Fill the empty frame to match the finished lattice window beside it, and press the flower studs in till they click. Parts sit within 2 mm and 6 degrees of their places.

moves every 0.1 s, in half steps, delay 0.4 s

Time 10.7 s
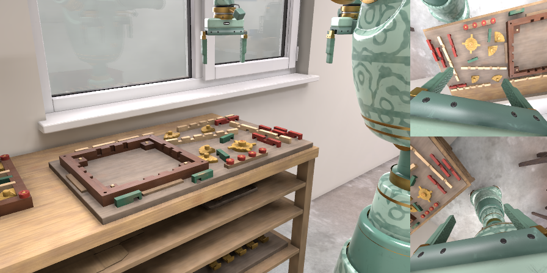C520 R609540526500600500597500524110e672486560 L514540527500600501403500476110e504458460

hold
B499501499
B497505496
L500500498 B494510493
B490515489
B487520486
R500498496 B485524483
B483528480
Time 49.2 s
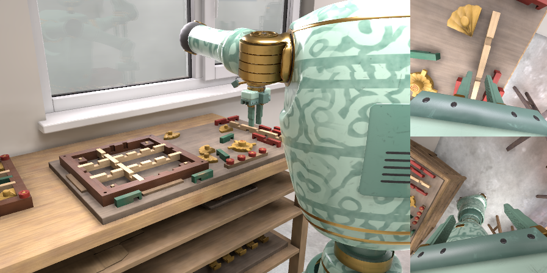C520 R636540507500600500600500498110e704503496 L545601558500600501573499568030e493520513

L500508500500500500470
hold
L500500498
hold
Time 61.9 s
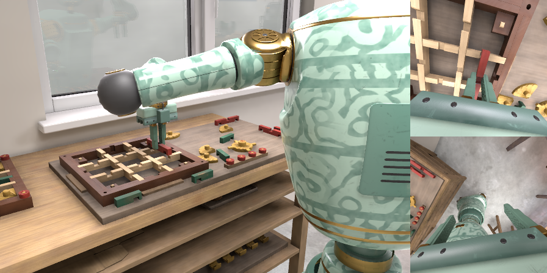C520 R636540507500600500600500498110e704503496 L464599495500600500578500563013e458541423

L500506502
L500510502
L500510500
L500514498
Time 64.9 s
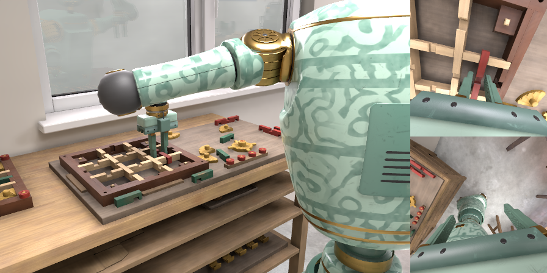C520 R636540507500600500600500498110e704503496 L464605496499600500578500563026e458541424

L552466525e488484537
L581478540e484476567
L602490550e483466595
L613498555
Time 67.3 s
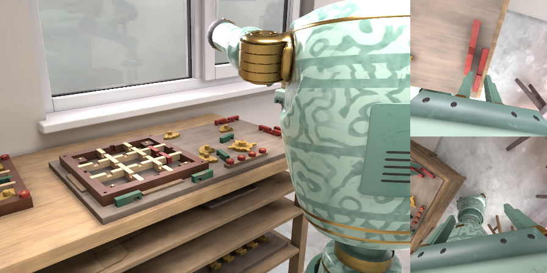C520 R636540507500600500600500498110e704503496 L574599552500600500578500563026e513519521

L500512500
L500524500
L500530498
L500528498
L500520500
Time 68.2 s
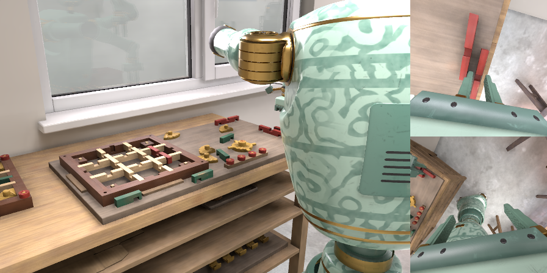C520 R636540507500600500600500498110e704503496 L574606552500600501578500562026e514524522

hold
L500488500
L498474498
L492458495500498500500
L483448492500494500500
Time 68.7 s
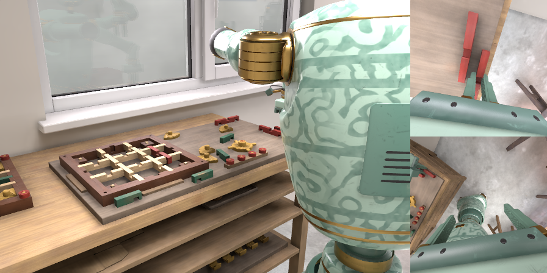C520 R636540507500600500600500498110e704503496 L574607552500600500578500562013e515525522

L455450484500486500500
L422460472500476500500e426460471
L395476462500468500500e408462457
L382490454498462502500e399478446
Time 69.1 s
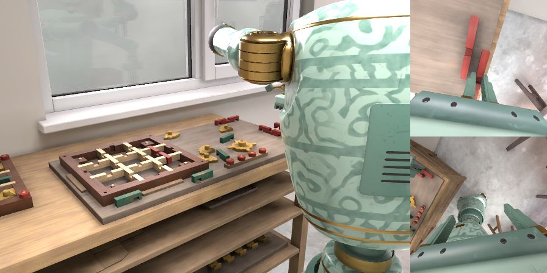C520 R636540507500600500600500498110e704503496 L574602552500600501578499563013e513522521

L378498452498460502500e396492436
L376500452498460500500e397498424
L376500454498462500500
L378500454498462502500e405522404
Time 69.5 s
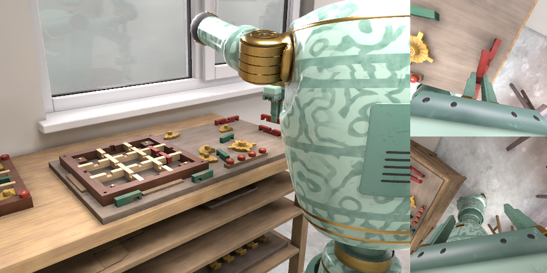C520 R636540507500600500600500498110e704503496 L559594547500600502566498575013e498513515

L376502454498460502500e410536393
L376500454500460502500
L378500454500460502500
L376500454498460502500
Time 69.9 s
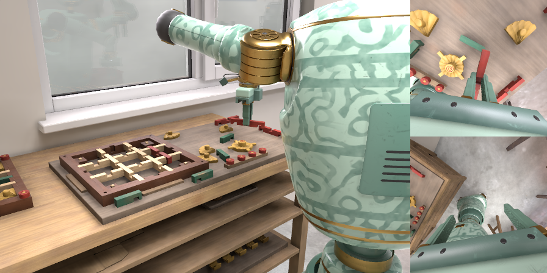C520 R636540507500600500600500498110e704503496 L532593537501600501542499591013e476513498

L376500454498460502500
L376500456500460502500
L376502456500460502500
L374502454498460502500
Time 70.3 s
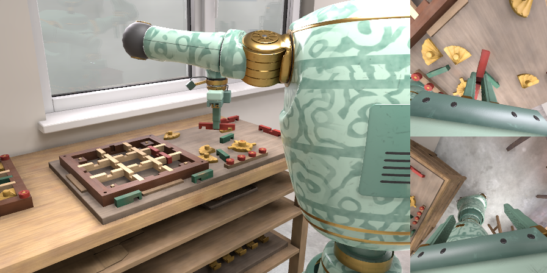C520 R636540507500600500600500498110e704503496 L506593527501600501513499599013e459521473

L374500454498460502500
L374500454500460502500
L374500454500462502500
L378502456498462502500
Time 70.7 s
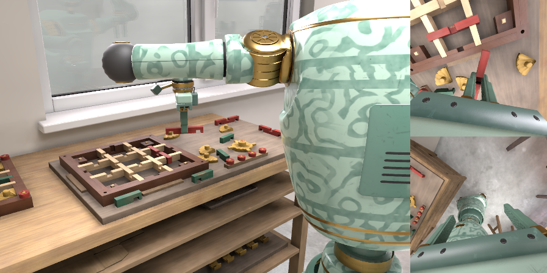C520 R636540507500600500600500498110e704503496 L479593517501600501483499599013e453531449

L391510459498466502500
L411518467500472502500e506512484
L442522478500482502500
L473522489500492502500
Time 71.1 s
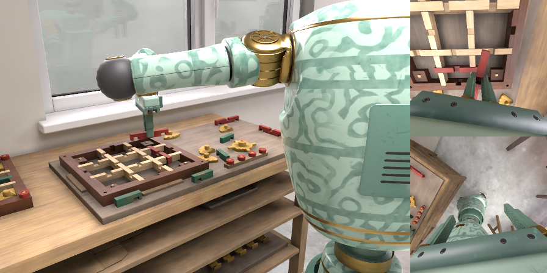C520 R636540507500600500600500498110e704503496 L452593506501600501456500590013e455536434

L490516495
hold
hold
L498498500
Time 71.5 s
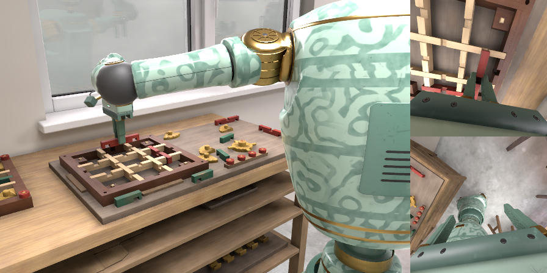C520 R636540507500600500600500498110e704503496 L434597499501600500438500579013e456538430

hold
hold
L500502498500498500500
L500506498
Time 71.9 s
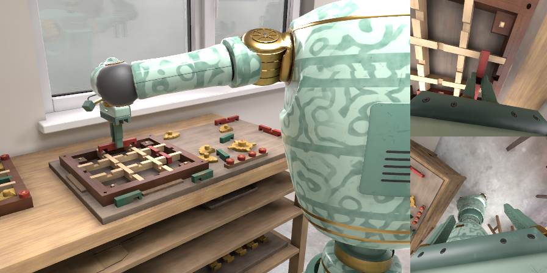C520 R636540507500600500600500498110e704503496 L433599499500600500438500578013e456538430

L500510500
L500512500
L500514498
L500516498
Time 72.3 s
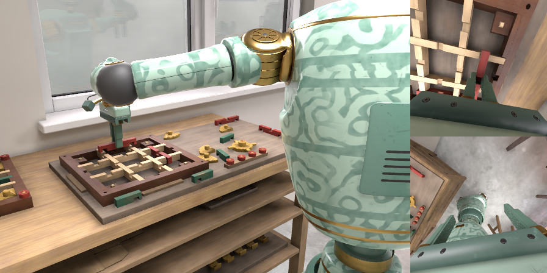C520 R636540507500600500600500498110e704503496 L432599499500600500437500578013e456538430

L500516500
L500514500
L500512500
L500510500
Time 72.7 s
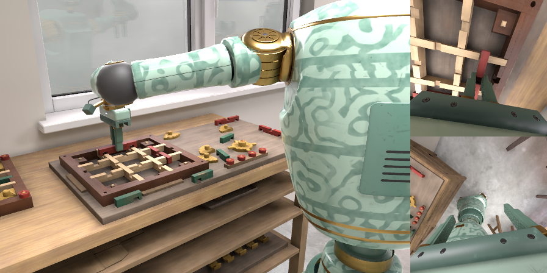C520 R636540507500600500600500498110e704503496 L432602499500600500437500578013e455538431

hold
hold
hold
L500502500500500498517
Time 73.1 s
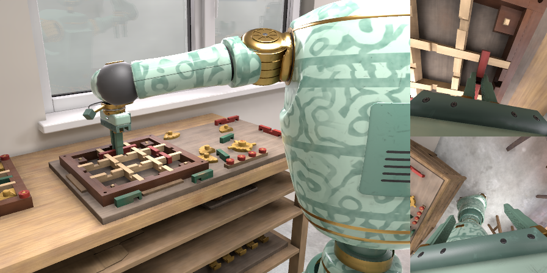C520 R636540507500600500600500498110e704503496 L432605499500600500437500578013e455538431

hold
L500500500
hold
L500492498
L500482498
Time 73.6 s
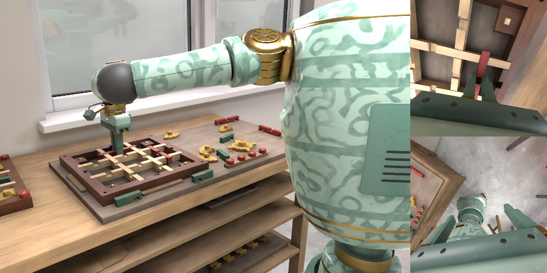C520 R636540507500600500600500498110e704503496 L432606499500600500437500578025e455538432

L506468505e500500498
L515458515e500500504
L537460536
L560470562
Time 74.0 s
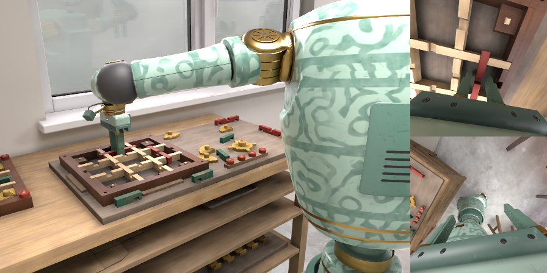C520 R636540507500600500600500498110e704503496 L432605499501600500437500578030e455538431

L579484580
L588494589
L592498591500500500500
L594500591
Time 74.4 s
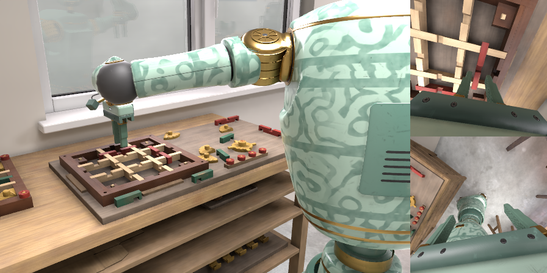C520 R636540507500600500600500498110e704503496 L436598503501600500437500578030e455537433

L593500593
L591498593
L591498593e538468610
L591500593
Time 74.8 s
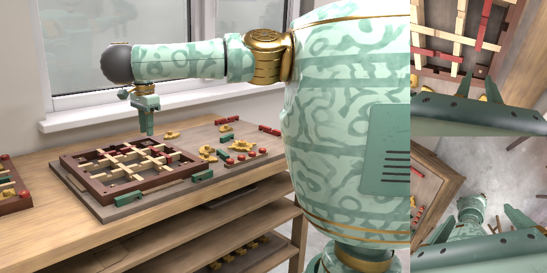C520 R636540507500600500600500498110e704503496 L454595522500600500437500578030e453529451

L591498595
L591498595
L591498595
L591498595502502500500
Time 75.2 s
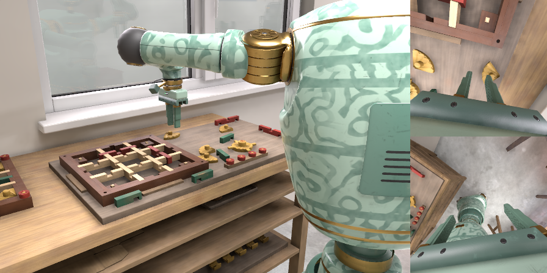C520 R636540507500600500600500498110e704503496 L474596543500600500437501578030e459522475

L591498595
L591498597e613514581
L584502590
L573508577
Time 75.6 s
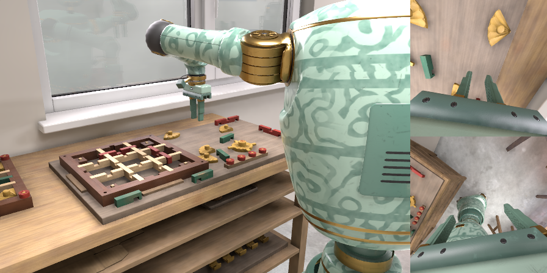C520 R636540507500600500600500498110e704503496 L494596564500600500437501578030e474519498

L553516555
L527522531
L507518513
hold
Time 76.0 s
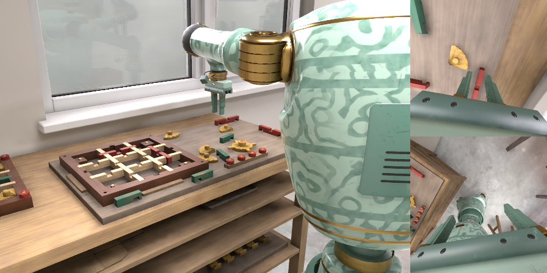C520 R636540507500600500600500498110e704503496 L514596584500600499438501578030e498523516

hold
hold
hold
hold
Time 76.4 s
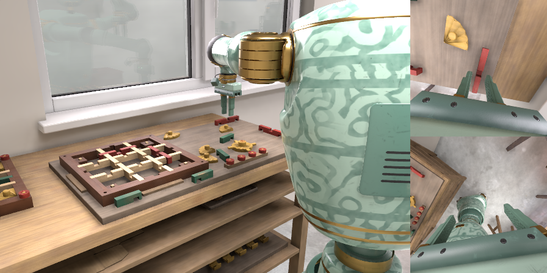C520 R636540507500600500600500498110e704503496 L521600592500600500438500578030e513531521

L498498498
hold
hold
hold
L500512498
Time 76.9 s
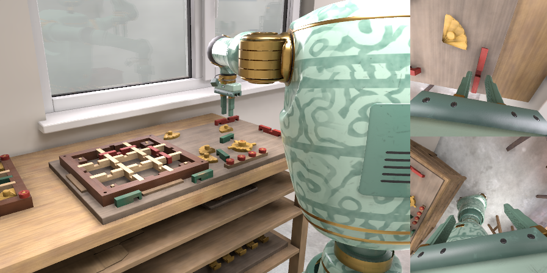C520 R636540507500600500600500498110e704503496 L521600592500600500438500578030e513531521

L500524498
L500530498
L500528500
L500520500
L500508500502502500470
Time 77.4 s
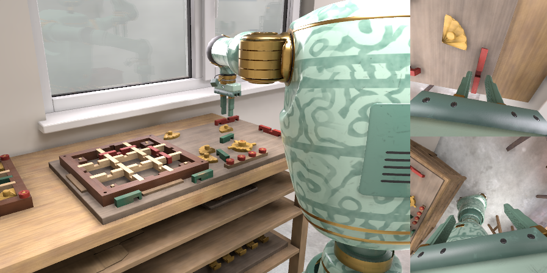C520 R636540507500600500600500498110e704503496 L521601592500600500438500578030e513531521

hold
L498498498500500500500
hold
L500498500
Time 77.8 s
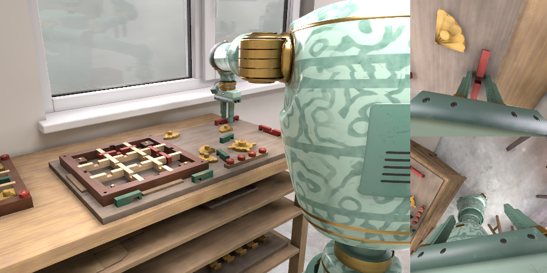C520 R636540507500600500600500498110e704503496 L521607592500600500438500578030e515535521

L500486500
L500472498
L497458494500498500500
L489448485500494500500e459452490
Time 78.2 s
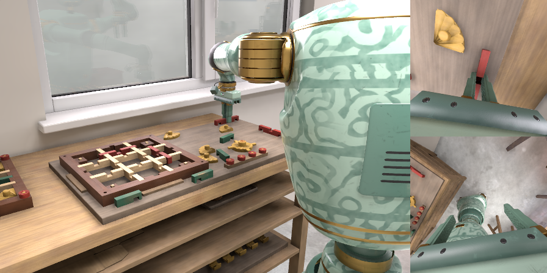C520 R636540507500600500600500498110e704503496 L521607592500600501438500579013e514535521

L468448459500486500500
L448458431498476500500
L432476409498468500500
L424490396498464500500
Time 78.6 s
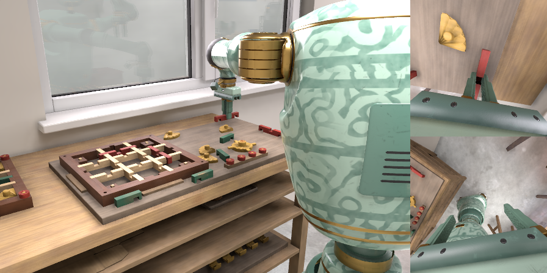C520 R636540507500600500600500498110e704503496 L521602592500600501438499578013e511531521

L422498392498462498500
L422500392498460498500
L422500392498460500500e411510399
L420498394498462500500e420522392
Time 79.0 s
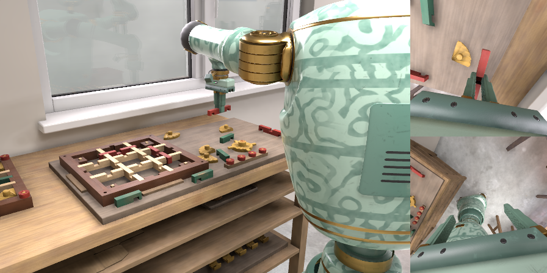C520 R636540507500600500600500498110e704503496 L511594579499600501426499567013e490519511

L418498394498462500500e431526385
L420500394498460502500
L420500394498460502500
L420500396498462500500
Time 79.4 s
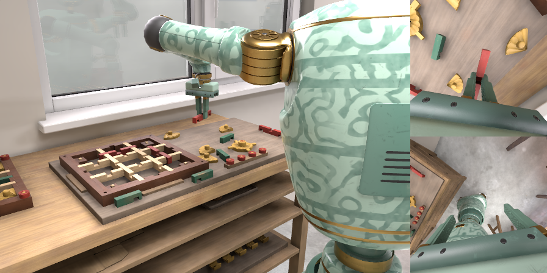C520 R636540507500600500600500498110e704503496 L494593556500600501410500543013e468517491

L420500394498462500500
L420500394498460502500
L418498396498460502500e508558380
L418500394498462502500
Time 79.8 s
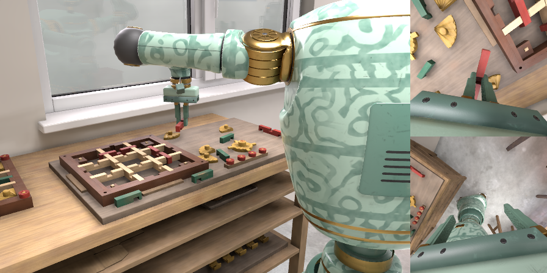C520 R636540507500600500600500498110e704503496 L477593533500600501401500515013e456524464

L420502394498462500500
L418500394498460500500e529526406
L416498393498460502500e535526413
L418500394498462502500e533516427
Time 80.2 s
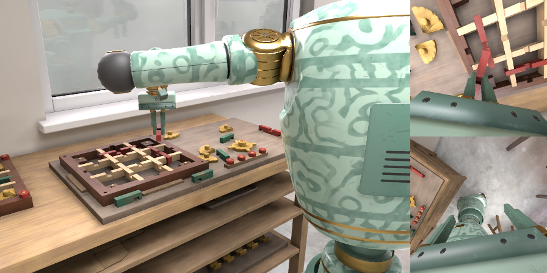C520 R636540507500600500600500498110e704503496 L460593510500600501401501486013e454535437

L423504400498464502500e530512443
L432508413498468502500e526512454
L453514441500478502500e519514474
L473516467500488502500
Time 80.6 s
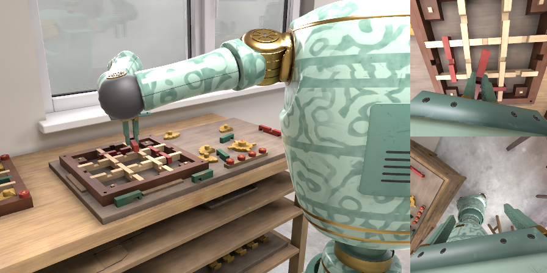C520 R636540507500600500600500498110e704503496 L444593487501600501409501458013e461543416

L487510485
L497504494498498500500
hold
L500500500500500500500
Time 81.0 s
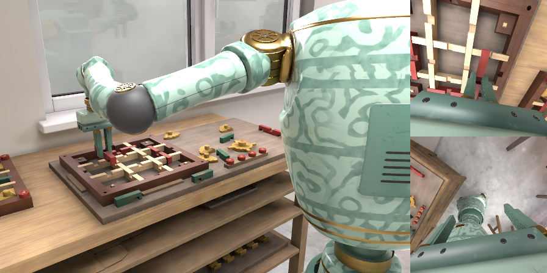C520 R636540507500600500600500498110e704503496 L431596469501600501421501439013e467546406

hold
R500500500
Re500498498 Le500496500
Re502494496 Le500494500
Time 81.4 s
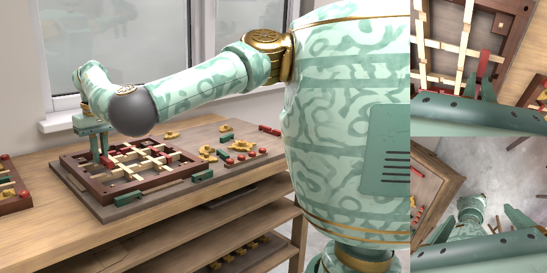C520 R636540507500600500600500498110e704503496 L429597467500600500422500437013e467546406

hold
R500502498e503490494 Le500490500
Re503488492 L500502500e500488498
Re503484492 Le500484500
Re503486492 Le500486500
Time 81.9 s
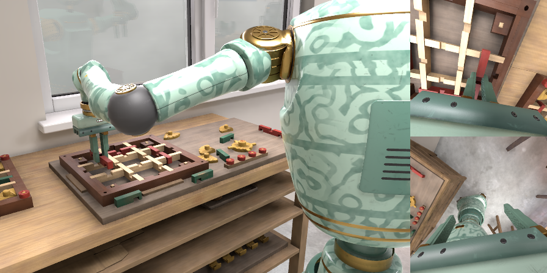C520 R636540507500600500600500498110e704502496 L429597467500600500422500437013e467546406

Re503482490 Le500482500
Re503482492 Le502482500
Re503478490 Le502480500
Re501480490 Le502480500
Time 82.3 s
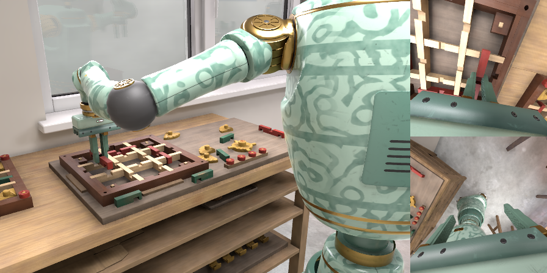C520 R636540507500600500600500498110e705500495 L429597467500600500422500437013e467543406

Re501482492 Le502480502
Re501480492 Le502480502
Re501480492 L500498500e502480502
R498498500e501482492 Le504482502
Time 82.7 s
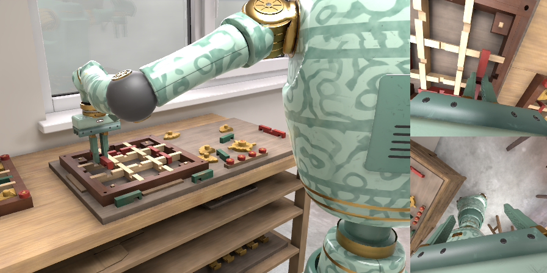C520 R636541507500600500600500498110e705495493 L429597467500600500422500437013e467539406

Re499482494 Le504480504
Re501480492 L500498500e506480505
R500498498e501478490 Le506480505
Re501478492 Le506480505
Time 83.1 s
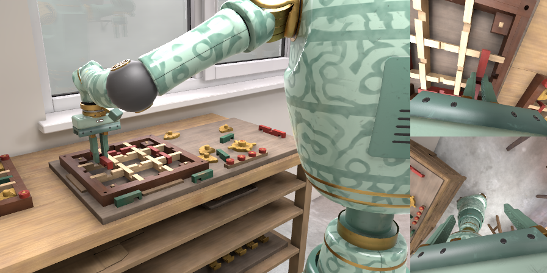C520 R636541507501600500600499498110e705491491 L429597467500600500422500437013e467535406

Re501484494 L500498500e506484503
Re501488494 Le504490502
R500498500e500492496 Le504492500
Re500492498 L502496500
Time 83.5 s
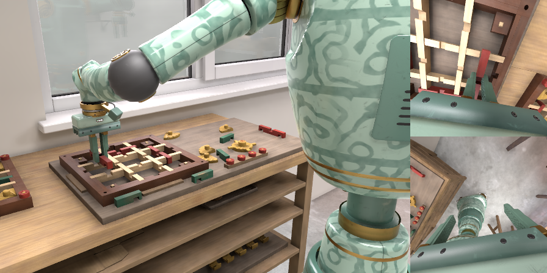C520 R636540507501600500600499498110e705487490 L429597467500600500422500437013e468530408

hold
R500498498500500502500
hold
R500498500500500500500
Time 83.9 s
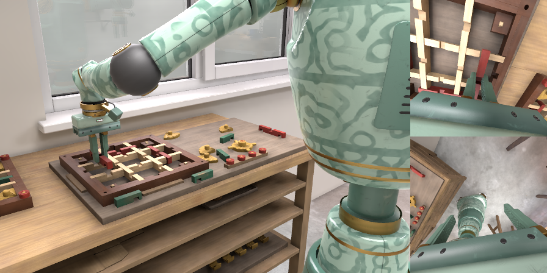C520 R636540507501600500600499498110e705484489 L429597467500600500422500437013e469528409

hold
hold
L500510498
L500520498
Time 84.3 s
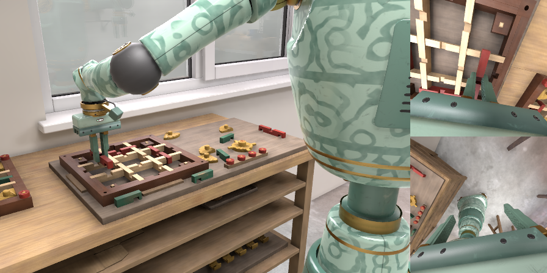C520 R636540507500600500600500498110e705483489 L429597467500600500422500437013e469527409

L500520498
L500514500
L500514500
L500516500
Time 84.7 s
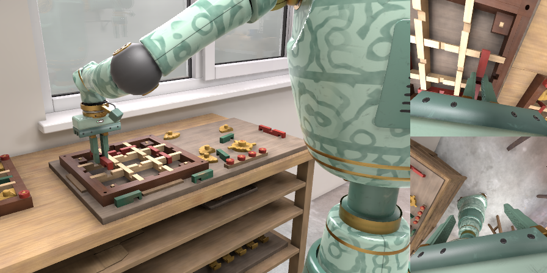C520 R636540507500600500600500498110e705483489 L429599467500600500422500437013e469527409

L500516500
L500512500502500500500
L500510498
L500508498
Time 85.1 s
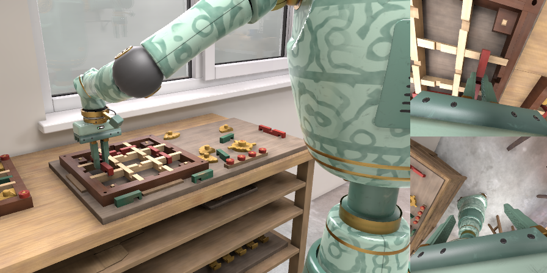C520 R636540507500600500600500498110e705483489 L429603467500600500422500437013e470529410

L502506500
hold
L500498500
hold
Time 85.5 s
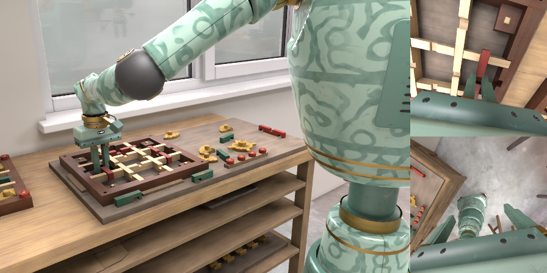C520 R636540507500600500600500498110e705483489 L429605467500600500422500437013e470530411

L500498500500500500517
hold
hold
hold
hold
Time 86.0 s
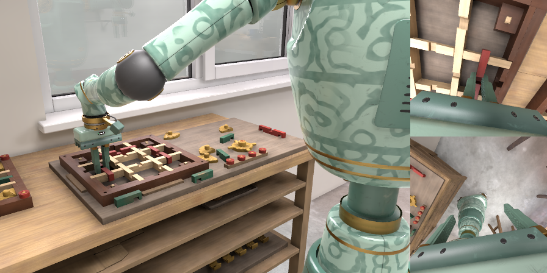C520 R636540507500600500600500498110e705483489 L429606467500600500422500437013e471530411

Le494490499
Le488482499
L500498498
L502486498
L504470500
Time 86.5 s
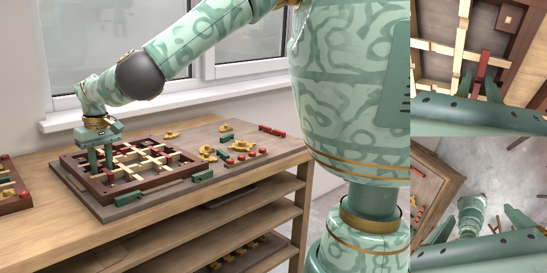C520 R636540507500600500600500498110e705483489 L429606467500600500422500437030e470530411

L513452507e495484487
L532440521e493480487
L560436540
L581444552
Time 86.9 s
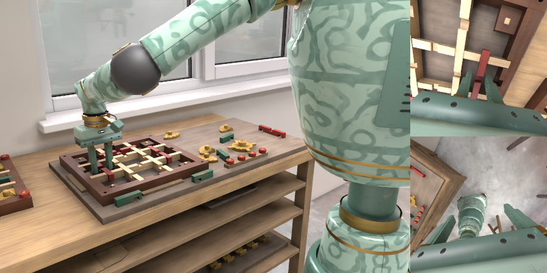C520 R636540507500600500600500498110e705483489 L429604467500600500422500437030e469528410

L572466543
L549486531
L538492526
L538494524
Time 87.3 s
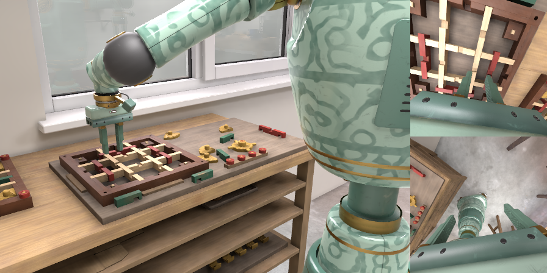C520 R636540507500600500600500498110e705483489 L439591473499600501422500437030e467523408

L534490521e478464522
L541492528e453402548
L572498547e447376593
L600502564e464396627
